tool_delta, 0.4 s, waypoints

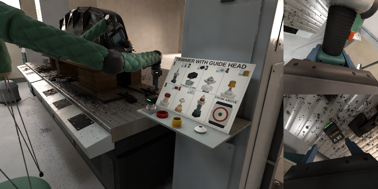R 99 325 1249, 0 100 0, -7 0 100, 90. L -150 12 1246, 36 68 -63, 79 -59 -19, 64. Base. Camera 461, 0 30 95, 100 0 0

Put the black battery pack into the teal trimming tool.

R502521536501500453500 L499501498500501501490 B500500500
